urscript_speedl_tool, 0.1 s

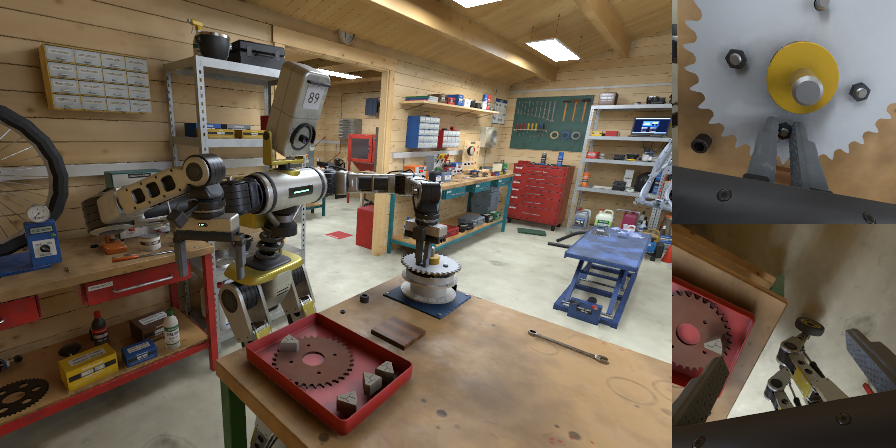R -248 288 674, 0 100 0, -100 0 7, 110. L 267 369 977, 0 100 0, 72 0 -69, 12. Base. Camera 500, 1 26 97, 100 -3 0

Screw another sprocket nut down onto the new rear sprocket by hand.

speedl(in_tool([0.000, 0.000, 0.000, 0.00, 0.00, 0.00]), a=5) # right
rq_move(1) # right
speedl(in_tool([0.000, 0.000, 0.000, -0.02, 0.01, 2.15]), a=5) # left
rq_move(255) # left
set_base([0.000, 0.000, 0.00])
